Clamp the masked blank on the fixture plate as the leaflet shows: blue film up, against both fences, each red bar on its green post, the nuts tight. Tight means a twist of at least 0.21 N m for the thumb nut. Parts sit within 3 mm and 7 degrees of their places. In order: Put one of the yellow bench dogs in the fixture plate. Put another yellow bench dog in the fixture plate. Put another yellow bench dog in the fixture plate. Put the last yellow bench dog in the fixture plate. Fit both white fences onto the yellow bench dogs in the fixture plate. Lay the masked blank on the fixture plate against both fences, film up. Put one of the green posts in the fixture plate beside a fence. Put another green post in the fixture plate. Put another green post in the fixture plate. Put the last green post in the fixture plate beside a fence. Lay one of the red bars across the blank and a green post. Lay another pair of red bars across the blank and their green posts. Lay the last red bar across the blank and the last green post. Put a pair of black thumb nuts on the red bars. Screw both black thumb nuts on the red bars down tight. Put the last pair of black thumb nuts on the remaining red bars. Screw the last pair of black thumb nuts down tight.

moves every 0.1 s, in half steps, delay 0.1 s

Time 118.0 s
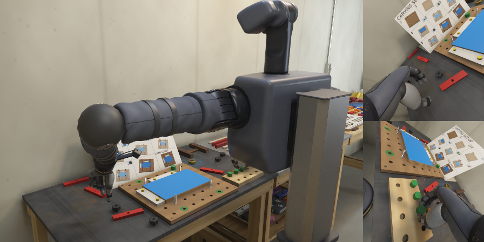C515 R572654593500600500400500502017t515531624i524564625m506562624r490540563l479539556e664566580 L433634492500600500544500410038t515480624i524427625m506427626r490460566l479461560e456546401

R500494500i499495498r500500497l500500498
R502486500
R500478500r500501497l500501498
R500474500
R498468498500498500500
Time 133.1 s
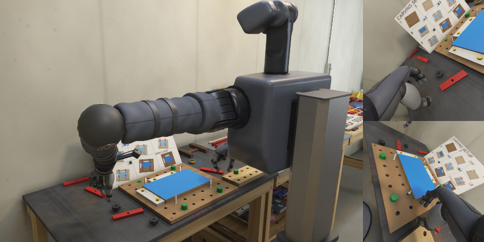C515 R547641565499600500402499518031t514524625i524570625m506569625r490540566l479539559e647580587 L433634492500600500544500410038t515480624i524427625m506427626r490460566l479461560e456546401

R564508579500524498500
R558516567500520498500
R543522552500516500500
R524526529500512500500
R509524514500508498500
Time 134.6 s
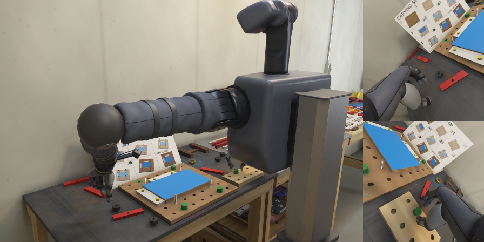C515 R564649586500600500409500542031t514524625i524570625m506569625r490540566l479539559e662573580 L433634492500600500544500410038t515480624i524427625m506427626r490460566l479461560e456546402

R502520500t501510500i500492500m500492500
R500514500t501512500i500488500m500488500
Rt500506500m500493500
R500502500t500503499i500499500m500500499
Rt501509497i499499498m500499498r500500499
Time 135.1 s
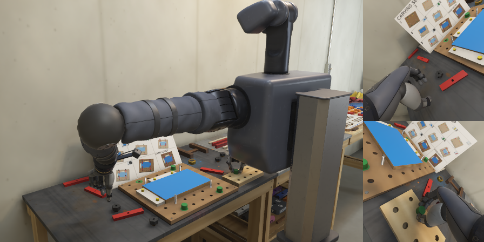C515 R564653586500600500409500542018t515529626i524562626m506562626r490540566l479539559e661575580 L433634492500600500544500410038t515480624i524427625m506427626r490460566l479461560e456546402

Rt501513496i499497498m500497498r500500497l501501498
Rt501514496i499494498m500495498
Rt501512496m500494498r500500497l501500497
Rt501511497r500500497l500500498
R500498500r500500497l500500498
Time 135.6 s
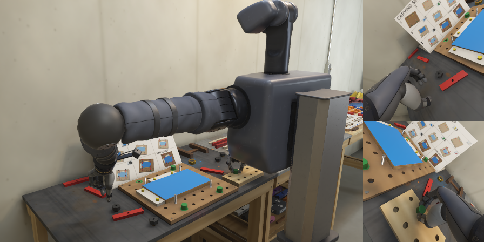C515 R564653586500600500409500542017t515532624i524564625m506563625r490540563l479539557e661575580 L433634492500600500544500410038t515480624i524427625m506427626r490460566l479461560e456546402

R500490500r500500497l500500498
R500482500
R500476500r500501497l500501498
R498470500
R494464498
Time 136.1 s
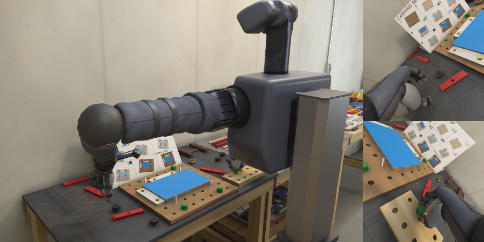C515 R564650586500600500409500542017t515532624i524564625m506563625r490540559l479540554e662573580 L433634492500600500544500410038t515480624i524427625m506427626r490460566l479461560e456546402

R476464495r499501498l500501498
R447470491e457514526
R419480486e430530538
R403488485r500502499l500501499
R395494481
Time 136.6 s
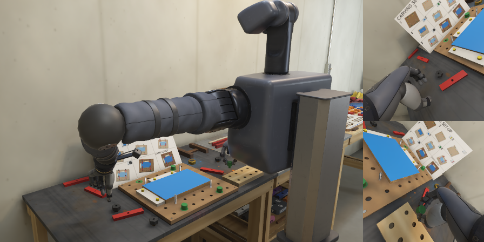C515 R553642584500600500409500542017t515532624i524564625m506563625r490542556l478541551e653575585 L433634492500600500544500410038t515480624i524427625m506427626r490460566l479461560e456546401

R393498479
R395498479
R395498481e390530512
R395500481e390522506
R393500479e390520498
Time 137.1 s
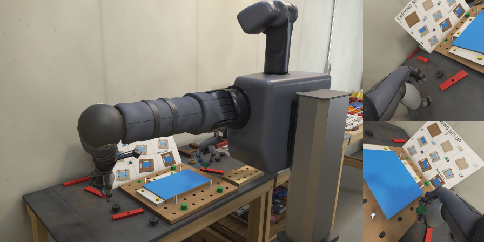C515 R524641579500600500409500542017t515532624i524564625m506563625r490543556l478542551e624587591 L433634492500600500544500410038t515480624i524427625m506427626r490460566l479461560e456546401

R395500479e393516491
R395498481e395510485
R395498481e397506479
R395498481e398502471
R395500481e400498465
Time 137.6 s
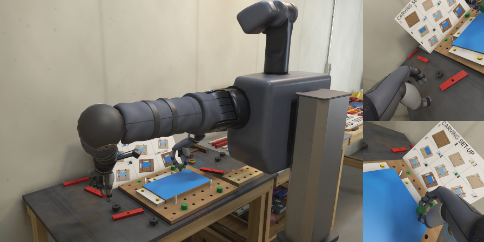C515 R495641573501600500409501542017t515532624i524564625m506563625r490543556l478542551e595590588 L433634492500600500544500410038t515480624i524427625m506427626r490460566l479461560e456546401

R395500479e402494459
R395502479e403492453
R395504481e403484447
R403512483e409472447
R415518486e419474442
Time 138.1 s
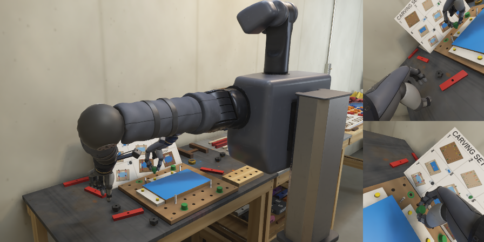C515 R466642568501600500409501542017t515532624i524564625m506563625r490543556l478542550e567588576 L433634492500600500544500410038t515480624i524427625m506427626r490460566l479461560e456546401

R437524491e441490445
R466530496t502512497i498493498e468504460
R488526501
R498514502
R500506502
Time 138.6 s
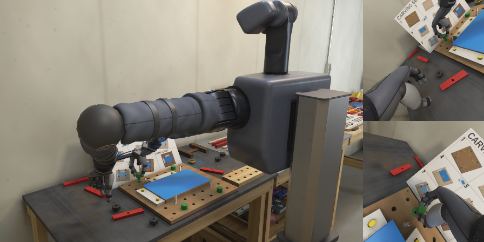C515 R451648565501600500409501542017t516532625i524564625m506563625r490543556l478542550e553585563 L433634492500600500544500410038t515480624i524427625m506427626r490460566l479461560e456546401

hold
hold
R502500500
hold
hold
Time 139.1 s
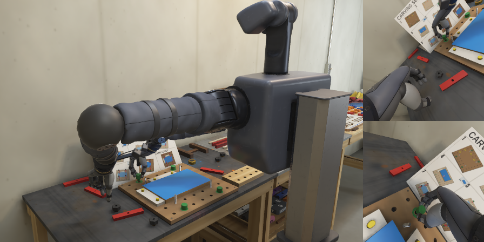C515 R451649565500600500409500542017t516532625i524564625m506563625r490543556l478542550e553585563 L433634492500600500544500410038t515480624i524427625m506427626r490460566l479461560e456546401

hold
R502506500498500502500
R502510500
R502514500498500502500
R500514500
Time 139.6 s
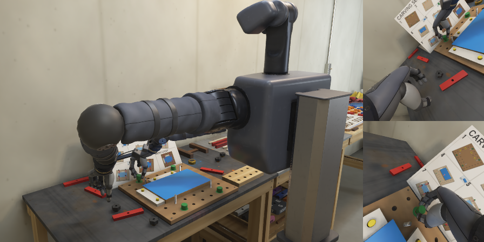C515 R452650565499600499409500542017t516532625i524564625m506563625r490543556l478542550e554586563 L433634492500600500544500410038t515480624i524427625m506427626r490460566l479461560e456546401

R500514500
R500512500
hold
hold
hold
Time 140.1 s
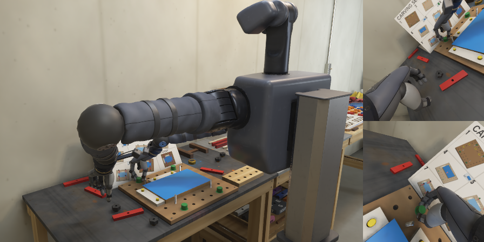C515 R452653565499600499409499542017t516532625i524564625m506563625r490543556l478542550e553588562 L433634492500600500544500410038t515480624i524427625m506427626r490460566l479461560e456546401

Rt500512496m500496498
hold
R502502502
hold
hold
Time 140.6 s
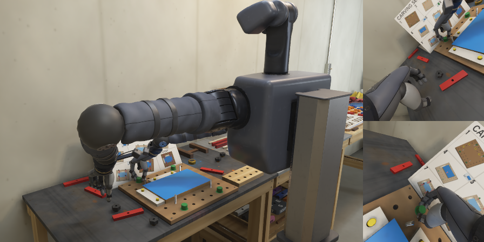C515 R452654565499600499409499542017t515532624i524564625m506563625r490543556l478542550e553588562 L433634492500600500544500410038t515480624i524427625m506427626r490460566l479461560e456546401

R500502500
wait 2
Rt500506499i500497499m500498500 L504502504
Rt501500500i500499500m500499500 L510502509
R500500500t500498500i500502500m500501500 L515502513
R500496500t500497500i500503500m500503500 L517504515
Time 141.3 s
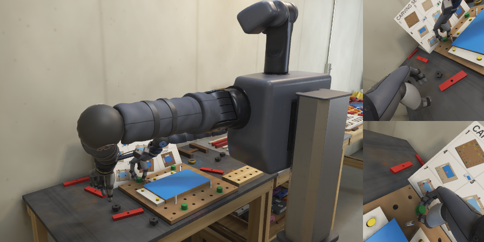C515 R452654565499600499409499542018t515531624i524564625m506563625r490543556l478542550e553588562 L434634492500600500544500410038t515480624i524427625m506427626r490460566l479461560e456546402

R500480500t500497500i500504500m500504500 L521504517
R502462502t500495500i500504500m500505500r500499502l500499501 L525504521
R510444505500494500500m500503500r500496504l501497503 L529506523
R522432509500488500500t500496500i500502500m500503500r500499505l500499504e527474549 L531508526
R549436524500484500500t500495500i500504500m500504500r500499503l500499503e552474569 L533512528500498500500
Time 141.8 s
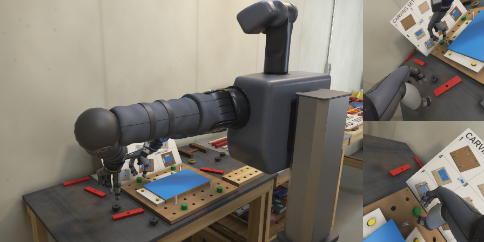C515 R453646565499600499408499540029t515525625i524569625m506569625r490541558l478541552e555586566 L440635498500600500544500410038t515480624i524427625m506427626r490460566l479461560e453549405

R574448536500480500500t500496500r500501505l501499506 L534516530
R588462544500478498500 L531526526
R594474543500478498500 L527532521
R596484543500478498500r500500502 L519536515
R598492545498478498500e599486549 L510538509
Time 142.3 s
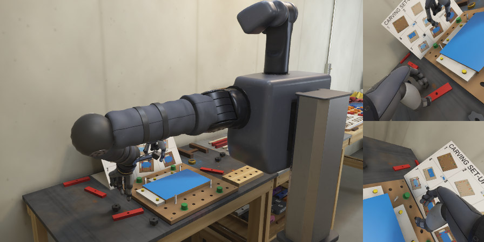C515 R472633575499600500403499523037t515521624i524573625m506573625r490541564l479539559e575581585 L448641505500600500544500410038t515480624i524427625m506427626r490460566l479461560e448554413

R598496545498478498500r500499501e600484541 L508536506
R599498547500478500500r500499501e598486531 L506530504
R598500545500478500500e597486523 L502526502
R598502545498480498500 L502522500
R596502545498480498500 L502518498500498500500
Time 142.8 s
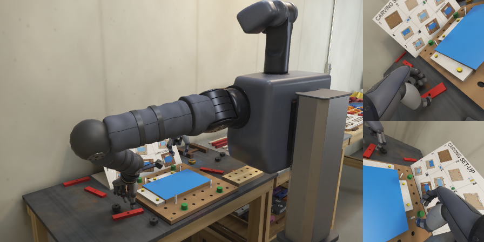C515 R498632587499600500400499503038t515520624i524573625m506573625r490540566l479539559e602578595 L450650507500600500544500410038t515480624i524427625m506427626r490460566l479461560e446559418

R596500545500478500500 L500514500
R597500547500478500500 L500508502
R599502547500478498500 L500502500
R596502545500478498500
R594500543500480500500
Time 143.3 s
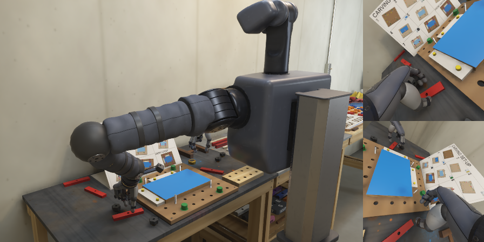C515 R525632600500600500401500483038t515520624i524573625m506573625r490540566l479539559e627575595 L450653507500600500545500411038t515480624i524427625m506427626r490460566l479461560e445560420

R586500540500482498500e556486489 L500500500
R572502534500484498500e544486490
R549508526500486500500
R531512514500490500500
R514510507500496498500
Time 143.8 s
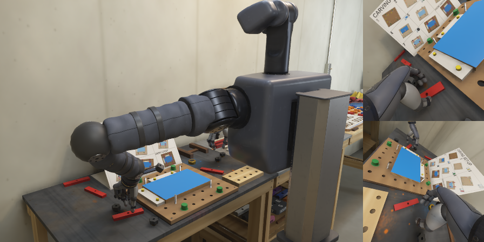C515 R546632610499600500406499467038t515520624i524573625m506573625r490540566l479539559e641572592 L450653507500600500545500411038t515480624i524427625m506427626r490460566l479461560e445560420

R506504504
hold
hold
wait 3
R498500498
hold
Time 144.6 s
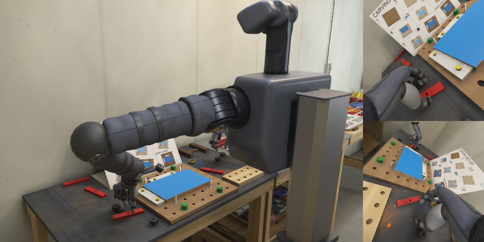C515 R548634611500600500406500466038t515520624i524573625m506573625r490540566l479539559e641572592 L450653507500600500545500411038t515480624i524427625m506427626r490460566l479461560e445560420

hold
hold
L504508498
L508518496
L506524496
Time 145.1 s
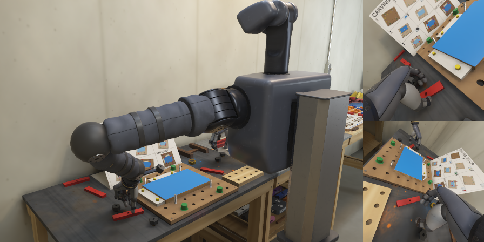C515 R548634611500600500406500465038t515520624i524573625m506573625r490540566l479539559e641572592 L451655506500600500545500411038t515480624i524427625m506427626r490460566l479461560e445561420

L502524500t500496500i500504500m500505499
L500518500t500488500i500512500m500513499
L500510500i500512500m500512500
Lt500498500i499501500m500501500
Lt501494498i499500499m500500498r500500498l500500498
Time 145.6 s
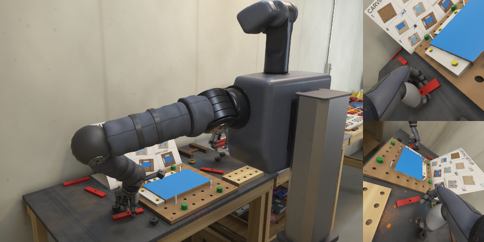C515 R548634611500600500406500465038t515520624i524573625m506573625r490540566l479539559e641572592 L451659506500600500545500411021t515472625i524436626m506437626r490460566l479461560e445563422

Lt502487496i499503498m500504497r500500497l501500497
Lt502485496i499507498m500507497
Lt501487496r500500497l501499497
Lt501486496i499508498m499508497r500500497
L500498500l501500498
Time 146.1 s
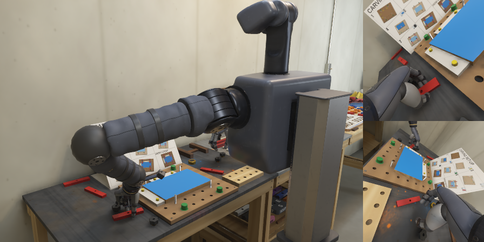C515 R548634611500600500406500466038t515520624i524573625m506573625r490540566l479539559e641572592 L451659506500600500545500411020t515470623i523435625m507436624r490460562l479461556e445563422

L500486500500502500500r500500497l500500498
L500472500500508500500
L504462502500518500500r500500497l500500498
L510458501500526500500
L518456503500532500500m500507498r499499498l500499498
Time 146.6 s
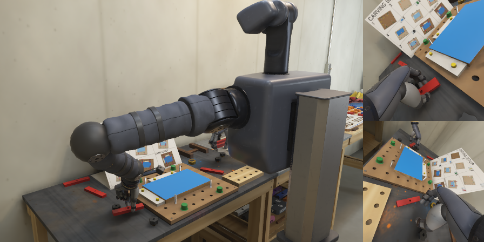C515 R548634611500600500406500466038t515520624i524573625m506573625r490540566l479539559e641572592 L452653506500600500537500407019t515470624i523436625m506436624r491460558l479460553e445560419

L528458507500536500500
L536464508500538500500
L543472510500538500500t500486496r500499499l500499499
L549480510500538500500
L553486511500540500500
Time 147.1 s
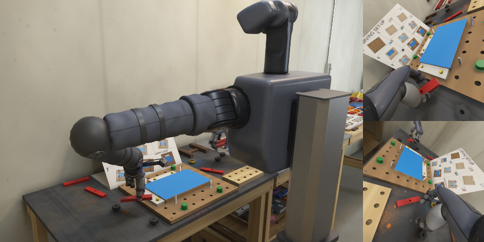C515 R548634611500600500406500466038t515520624i524573625m506573625r490540566l479539559e641572592 L460644508500600500507500400019t515470624i523436625m506436625r490459557l478459551e447556416

L553492511500540500500t501486496m500508497r500498499
L551494511500538500500
L553496511500538498500
L553498509500538498500
L553500509500538500500
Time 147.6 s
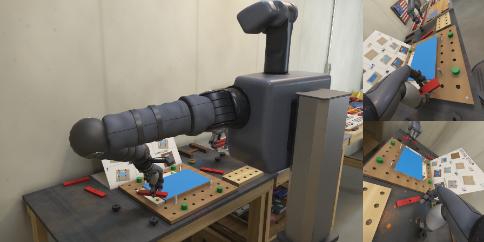C515 R548634611500600500406500465038t515520624i524573625m506573625r490540566l479539559e641572592 L476642511500600500467500406019t515470624i523436625m506436625r490457556l478459551e444558421

L553500511500538500500e484506541
L553500511500538500500
L551500511500536500500
L547500510500534500500
L540500508500530500500
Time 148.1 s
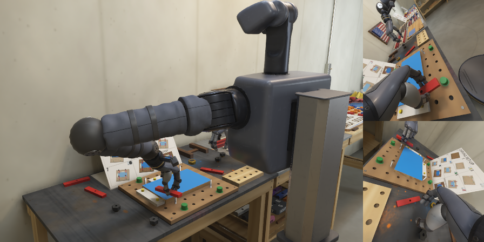C515 R548634611500600500406500466038t515520624i524573625m506573625r490540566l479539559e641572592 L490642515500600500436500423019t515470624i523436625m506436625r490457556l478459551e441561431

L526506505500522500500
L514508503500514500500
L506506500500508498500
hold
L502500500
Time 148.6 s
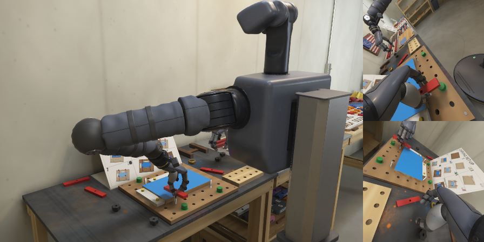C515 R548634611500600500406500466038t515520624i524573625m506573625r490540566l479539559e641572592 L495643516500600500425500434019t515470624i523436625m506436625r490457556l478459551e439563438

hold
hold
hold
L498506498506502502500
L498514496512502501500
L500516496
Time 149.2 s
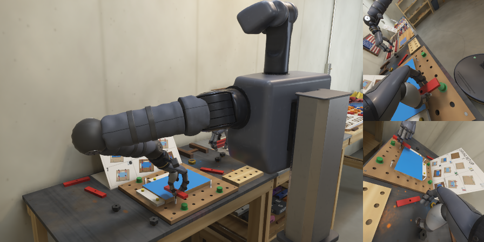C515 R548634611500600500406500466038t515520624i524573625m506573625r490540566l479539559e641572592 L495644516500600502424501434019t515470624i523436625m506436625r490457556l478459551e439563438

L500514498
L500514500
L500514502
L500514500
L500512498
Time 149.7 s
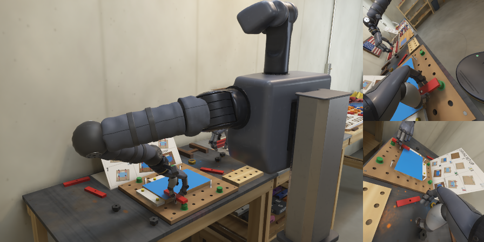C515 R548634611500600500406500466038t515520624i524573625m506573625r490540566l479539559e641572592 L495648516500600505424503435019t515470624i523436625m506436625r490457556l478459551e440565438

L500508498
hold
hold
R502500494500496500500 Lt501493498i500503499m500504498
R501500486500492500500 L500500500t500499500i500500501m500501500
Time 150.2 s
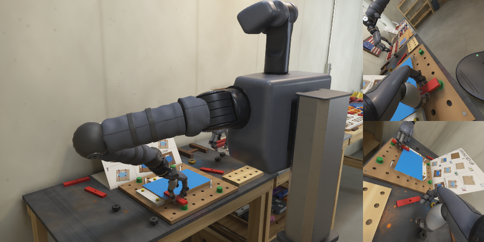C515 R548634610500600500406500465038t515520624i524573625m506573625r490540566l479539559e641572592 L495650515500600505424503435019t515470624i523436625m506436625r490457556l478459551e440566438

R501500480500488500500 Lt500501500i500498500m500498500
R501500476500486500500 L500496500t500503500i500497500m500497500
R501500472500484500500 L500482500t500504500i500496500m500496500
R500500466500480500500 L496466500t500505500i500495500m500495500r500501502l500501501
R500500462500478500500 L478460503t500504500m500496500r500504504l501502505
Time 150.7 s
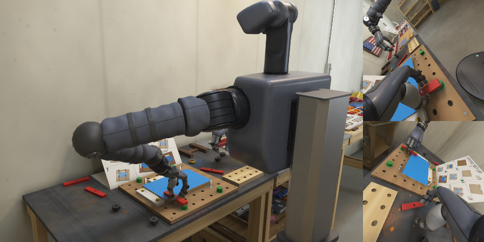C515 R548634604500600500412500453038t515520624i524573625m506573625r490540566l479539559e641573592 L495647515500600505424503435028t515474624i524432625m507432625r490457556l478459551e440565438

R502500458500476500500 L454462506500496500500t500504500i500497500m500496500r500501505l500501504
R502502456500476500500 L426476508498492500500i500498500r500501503l500501503
R502504458498476500500 L404492511498492500500r500499504l500500503
R502508458498474500500 L395500513498492500500
R500512460500474500500e488504503 L395500513498490500500r500499503l500499503
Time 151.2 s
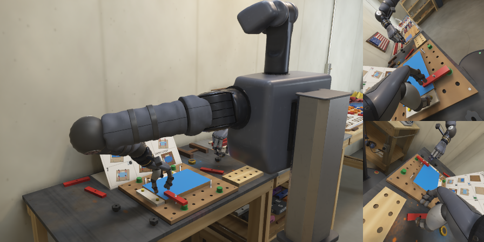C515 R549634593500600500424500434038t515520624i524573625m506573625r490540566l479539559e640574592 L477641517500600504428503431036t514479624i524428625m507427625r490459562l478461556e441560431

R500518464500476500500e486506503 L396500511498490500500r500500502l501500502
R500522468500476500500e484508503 L396500511498490500500
R503530472500476498500 L395502513496492500500r500501501
R501534478500476500500 L395504513496492500500r500501501l500501501
R501536486500478500500 L397508513498490500500e493504528
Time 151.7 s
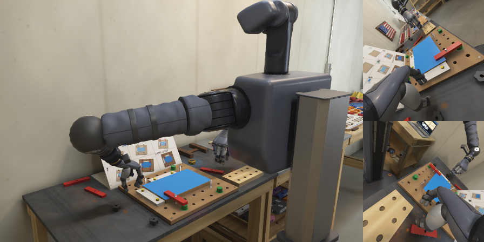C515 R549641583500600500442500419038t515520624i524573625m506573625r490540566l479539559e636577592 L448641521500600502434501425037t514479624i524427625m507427625r490459565l479461559e440560432

R502534492500480500500 L400514511498490500500
R500530494500482500500 L414522510498492500500
R500524496500484500500 L432530507498494502500
R500518500500488500500 L456534506498494502500
R500514500500492500500 L480534501
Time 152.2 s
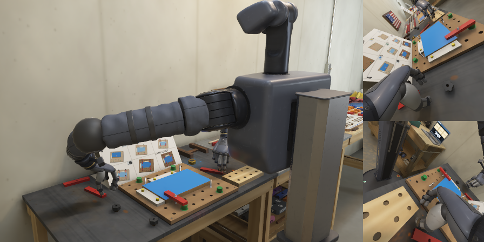C515 R549648581500600500456500410038t515520624i524573625m506573625r490540566l479539559e631581592 L426646523500600500439501420037t514479624i524427625m507427625r490460566l479461560e439564442

L494520500
R502502500 L498506500
R502500500
hold
B501500500
